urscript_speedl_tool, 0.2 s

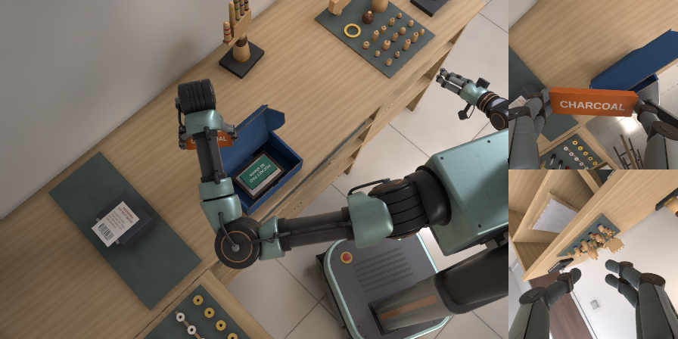R 582 1258 808, -43 40 81, -85 -47 -22, 34, tips 0 -26 146, 12 25 147, -12 25 147. L -124 1108 526, 1 100 6, 100 -1 9, 115, tips 0 66 147, 12 -66 147, -12 -66 147. Base. Camera 1402, -1 93 37, 100 1 0

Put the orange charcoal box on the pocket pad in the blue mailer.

speedl(in_tool([0.000, 0.000, 0.000, 0.00, 0.00, 0.00]), a=5) # right
rq_move(186) # right
set_thumb([0.000, 0.000, 0.000]) # right
set_index([0.000, 0.000, 0.000]) # right
set_middle([0.000, 0.000, 0.000]) # right
speedl(in_tool([0.012, 0.089, 0.004, 0.02, 0.00, 0.69]), a=5) # left
rq_move(53) # left
set_thumb([0.000, 0.000, 0.000]) # left
set_index([0.000, 0.000, 0.000]) # left
set_middle([0.000, 0.000, 0.000]) # left
set_base([0.000, 0.000, 0.00])
